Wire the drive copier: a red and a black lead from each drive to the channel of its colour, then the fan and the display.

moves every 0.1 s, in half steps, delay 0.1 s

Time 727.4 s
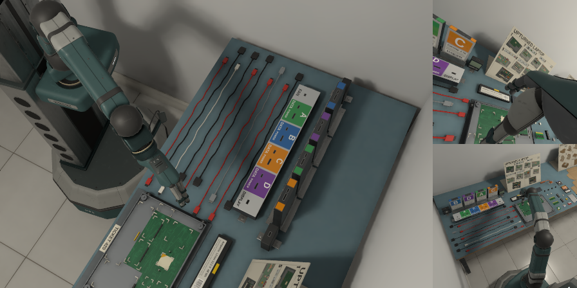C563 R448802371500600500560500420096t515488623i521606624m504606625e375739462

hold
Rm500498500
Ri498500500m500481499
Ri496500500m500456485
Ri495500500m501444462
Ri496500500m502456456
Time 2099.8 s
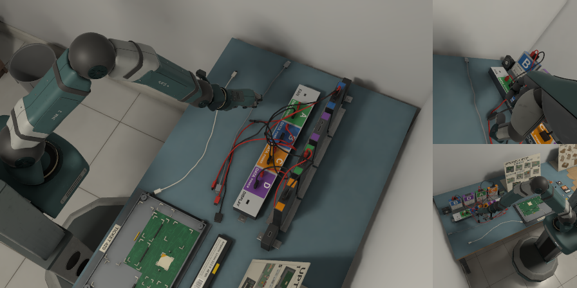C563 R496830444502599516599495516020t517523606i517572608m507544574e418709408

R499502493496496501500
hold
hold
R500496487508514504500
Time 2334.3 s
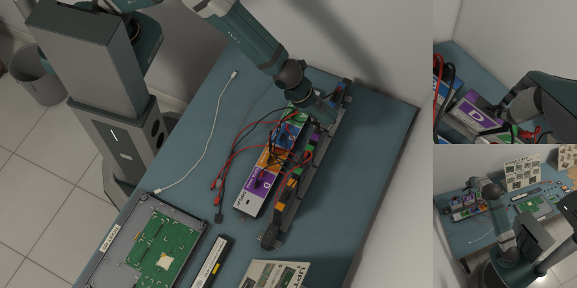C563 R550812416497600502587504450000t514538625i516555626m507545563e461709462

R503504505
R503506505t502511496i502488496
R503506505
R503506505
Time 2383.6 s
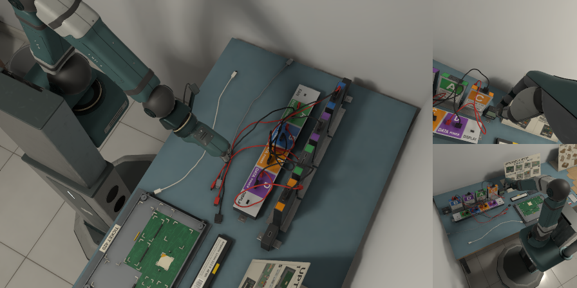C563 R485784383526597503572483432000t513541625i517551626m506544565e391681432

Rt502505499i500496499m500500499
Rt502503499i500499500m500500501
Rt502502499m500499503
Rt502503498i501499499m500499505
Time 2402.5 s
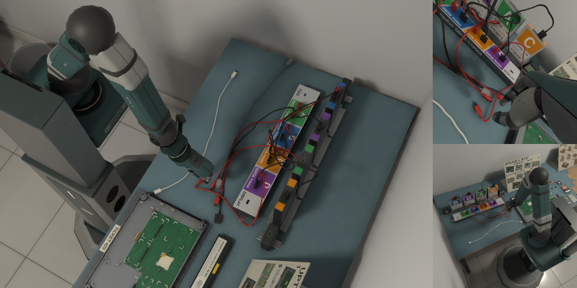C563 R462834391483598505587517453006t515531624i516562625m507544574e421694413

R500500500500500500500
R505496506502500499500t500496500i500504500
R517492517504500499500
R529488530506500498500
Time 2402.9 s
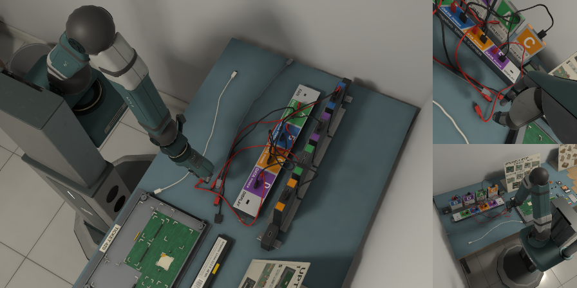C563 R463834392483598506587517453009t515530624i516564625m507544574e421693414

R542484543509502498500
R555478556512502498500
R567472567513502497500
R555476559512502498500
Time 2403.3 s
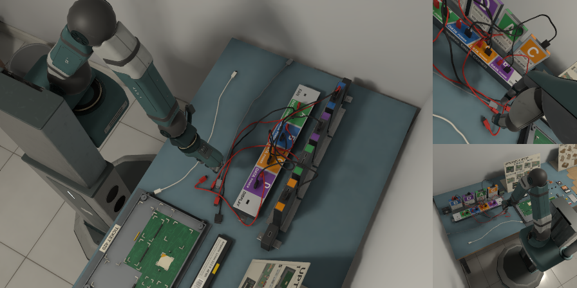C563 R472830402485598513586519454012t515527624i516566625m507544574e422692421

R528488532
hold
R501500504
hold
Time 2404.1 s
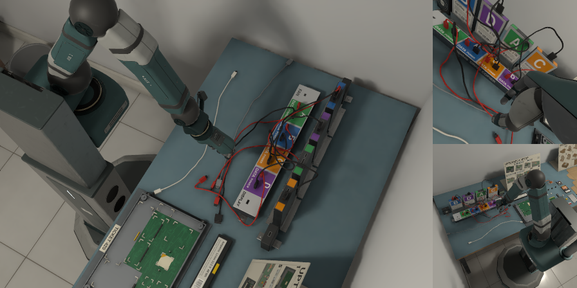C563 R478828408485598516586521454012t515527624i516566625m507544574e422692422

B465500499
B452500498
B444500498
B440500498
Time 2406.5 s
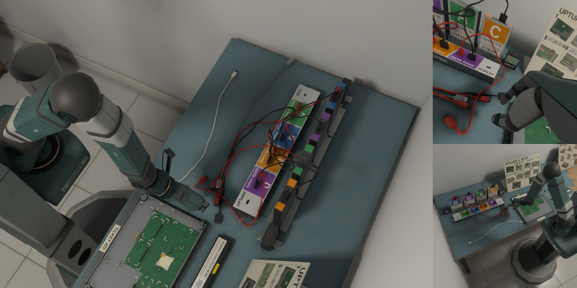C563 R462843376519594528577504437012t515527624i516566625m507544574e419708380

R499524540519516472500
R493520539520514474500
R489516540521512475500
R484512538521512475500
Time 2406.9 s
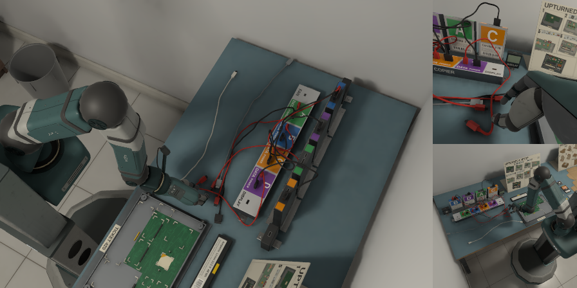C563 R462848385539584537570499429012t515527624i516566625m507544574e429719383

R482506535521510475500
R483504529519508479500
R489502519511504488500
hold
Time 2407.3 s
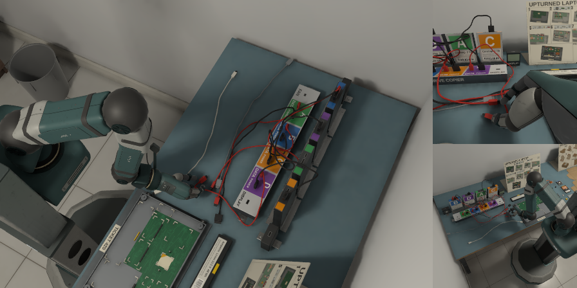C563 R459849392554571545565499424012t515527624i516566625m507544574e435730386

hold
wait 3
R501500502
hold
hold
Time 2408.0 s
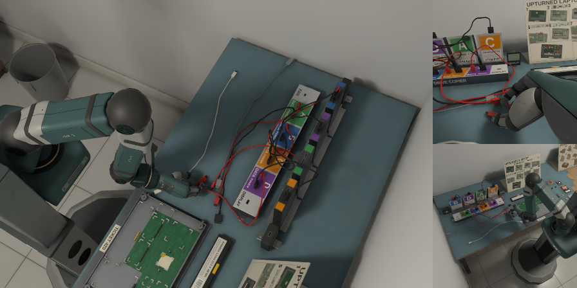C563 R459849392555570546565499424012t515527624i516566625m507544574e435730386

hold
R504512505503500500500
R509524511
R512526511503498500500
R509520508
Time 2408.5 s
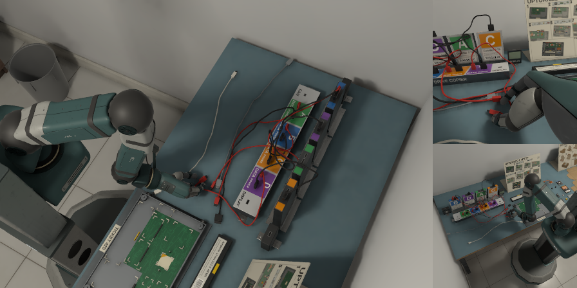C563 R460852394555569547565500424012t515527624i516566625m507544574e437734387

hold
hold
R500500500
Rt500506500i500496500
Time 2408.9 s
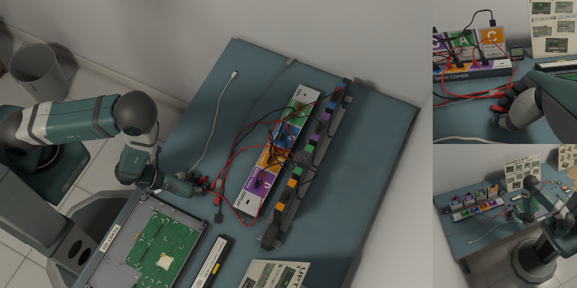C563 R461854395554569548565501424012t515527624i516566625m507544574e437735388

hold
Rt500506500
Rt500505500i500496500
Rt500504500i500496500
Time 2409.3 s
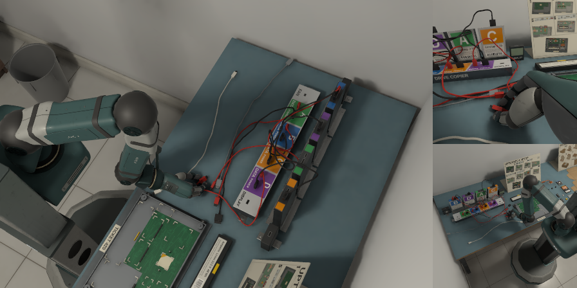C563 R461854395554569548565501424005t515533624i516562625m507544574e437735387

Rt500505500i500496500
Rt500505500i500496500
Rt500502499i500498499
Rt500507497i501493497m500499498
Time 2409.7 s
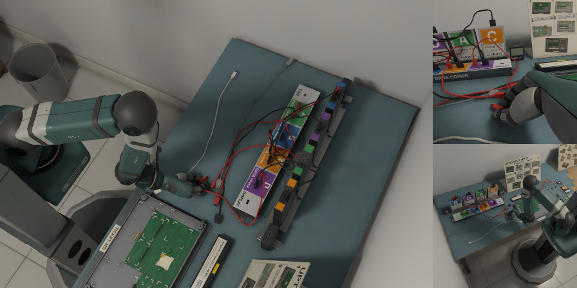C563 R461854395554569548565501424000t515537625i516559626m507544574e437735388

Rt501511495i502488495m500500497
Rt501513495i502488495
Ri502489496m500500497
Rt501511496m500500497
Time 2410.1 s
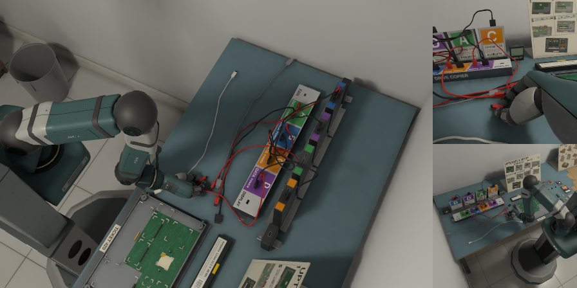C563 R461854395554569548565501424000t516539623i516558624m507544571e437735387

Ri502489496m500500497
Rm500500497
hold
Rm500500497
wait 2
Rm500500497
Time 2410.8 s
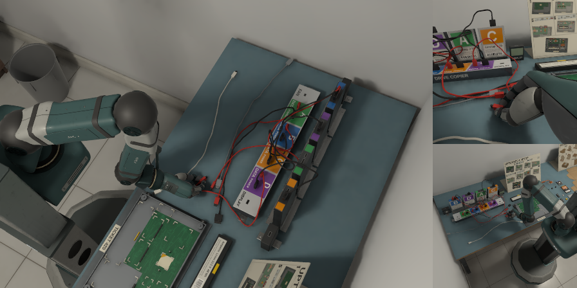C563 R461854395554569548565501424000t516539623i516558624m507544565e437735387

hold
hold
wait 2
R504484499
R509468495
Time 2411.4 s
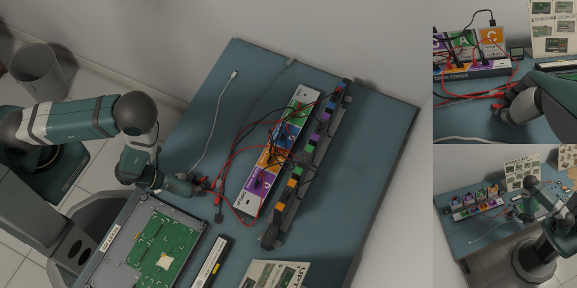C563 R461854395554569548565501424000t516539623i516558624m507544563e437734387

R519458485497502500500
R530454473494502502500
R542458463486500508500
R549466458480494513500
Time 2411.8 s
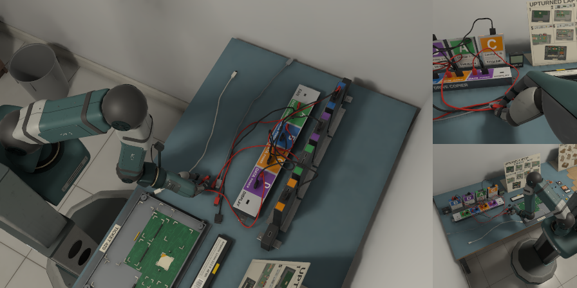C563 R466845390554571545565499424000t516539623i516558624m507544563e430721385

R544478459475488517500
R540486463475486520500
R532490466475484520500
R528488467476482522500
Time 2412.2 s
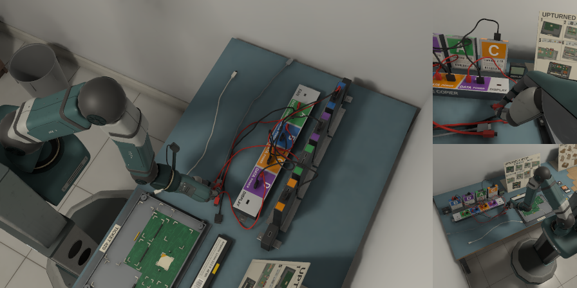C563 R475841382540584535571495430000t516540623i516558624m507544563e423711383

R525484467476480522500
R524480466478480520500
R524478463478480520500
R527478457481480521500
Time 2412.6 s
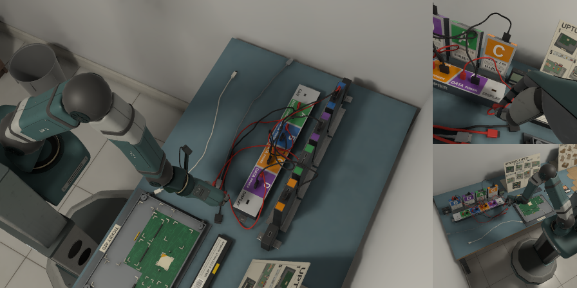C563 R479838375522594525582496442000t516540623i516558624m507544563e417706381

R536488453484484518500
R545500451487488513500
R542512456491494508500
R534514465
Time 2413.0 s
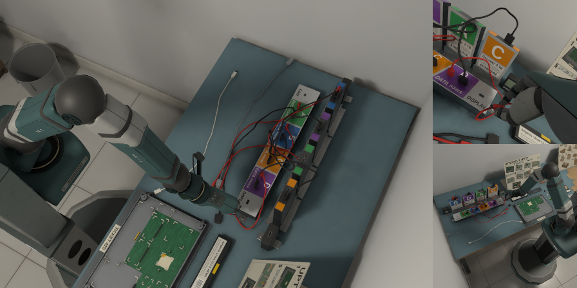C563 R487836365508598516588500452000t516540623i516558624m507544563e418707378

R518510481
hold
hold
R499500498
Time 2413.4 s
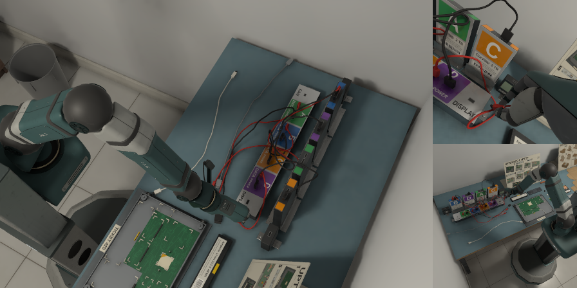C563 R490838361508599514588500452000t516540623i516558624m507544563e419709376

hold
hold
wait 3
R498516501
R498530504
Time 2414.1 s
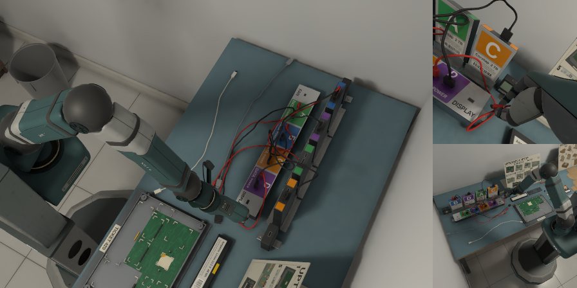C563 R490838361508599514588500452000t516540623i516558624m507544563e420710376

R501538504
R503536503
R501522502
hold
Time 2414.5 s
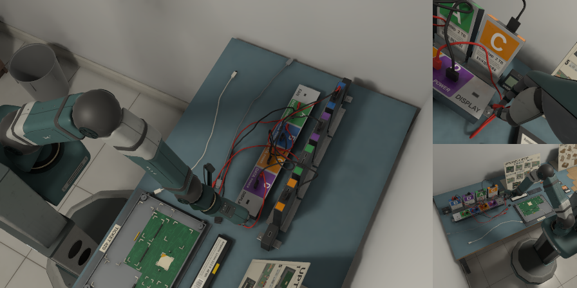C563 R490846362508599515588500452000t516540623i516558624m507544563e424715375

R498500501
hold
Rt501509497i502490497m500501500
R503500503500498500500t500508497i501491497
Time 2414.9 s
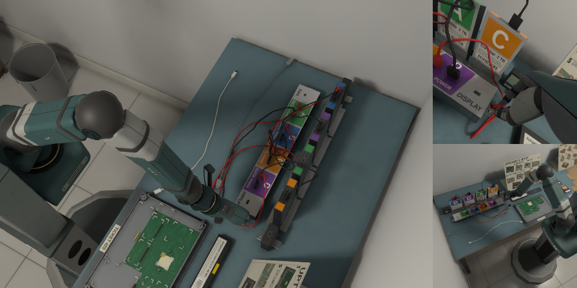C563 R490846362508599515588500452000t516540623i516558624m507544563e424715375

R503498507t500506498i501493498
R505494509t500505498
R505490509t500505499i501494498
R505490509502500499500
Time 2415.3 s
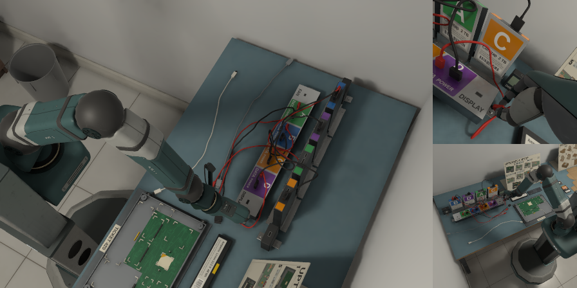C563 R491845363508599515588500453000t515539623i516558625m507545563e424714376

R505490509t500504499
R506490511
R506492511500498500500i501495499
R503496507
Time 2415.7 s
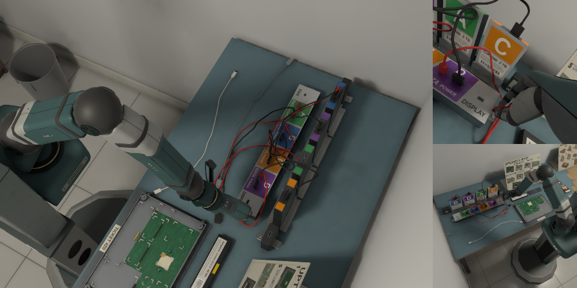C563 R492843365508598516588500453000t515539624i516558625m507545563e423713378

hold
Rm500500501
hold
hold
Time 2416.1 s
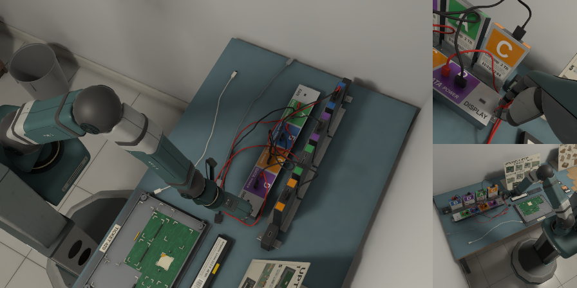C563 R492843366508598516589500454000t515539624i517558625m507545564e423713378

hold
Rt501509497i501491497
Rt502513495i502486495
Rt502514495
Rm500500499
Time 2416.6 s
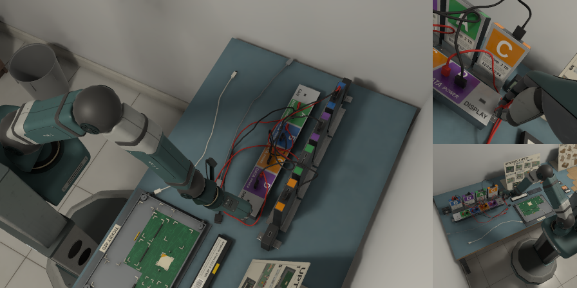C563 R492843366508598516589500453000t515539623i517557625m507545564e423713378

hold
hold
hold
hold
hold
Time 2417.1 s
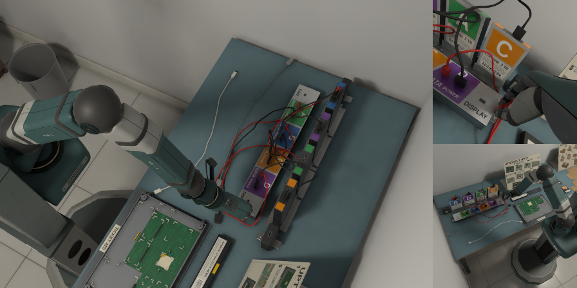C563 R492843366508598516589500453000t514540623i517557625m507545563e423713378

hold
hold
hold
hold
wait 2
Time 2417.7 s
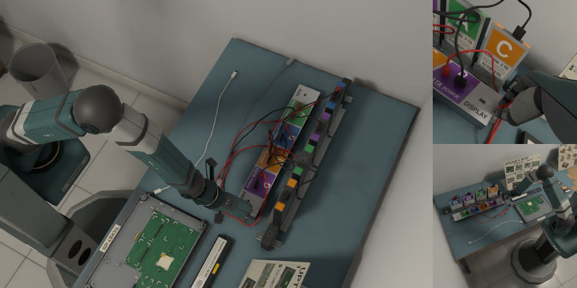C563 R492843366508598516589500453000t514540623i517557625m507545563e423713378

hold
hold
hold
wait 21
R499500498
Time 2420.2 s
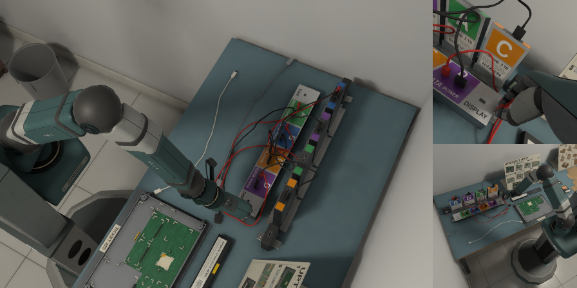C563 R492843366508598516589500453000t514540623i517557625m507545563e423713378

R496500495
hold
R499500498
hold
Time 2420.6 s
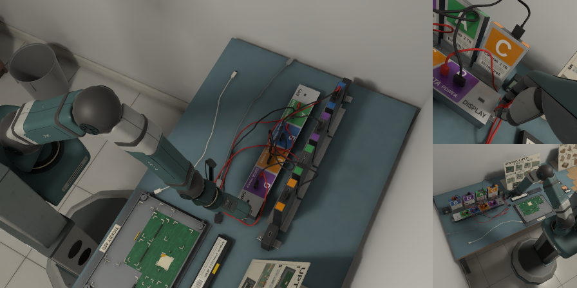C563 R492843365508598515588500453000t515540623i517557625m507545563e423713377

hold
Rt502511497i501489496
R500500503t502509497i501490496
R501500504t502508497i501492497
R501498504t501507498
Ri501493498
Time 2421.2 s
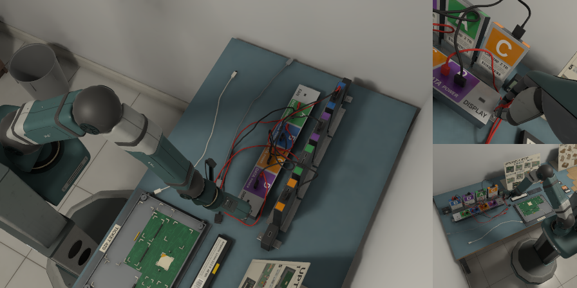C563 R492843366508598516588500453000t515539624i516557625m507545563e423713378

R503498503t501506498
Ri500494498
Rt501506498i501494498
hold
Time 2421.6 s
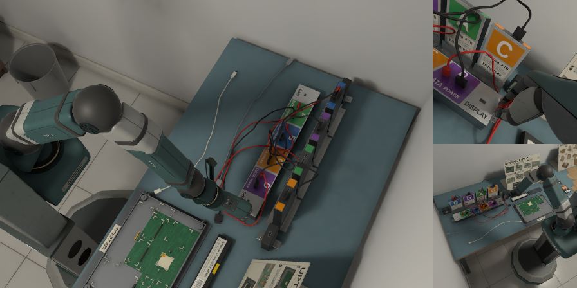C563 R492843366508598516589500454000t515539624i516557625m507545563e423713378

Rm500500501
Rt501507498i501493498
Rt502512496i502488496
Rt502514495i502486495
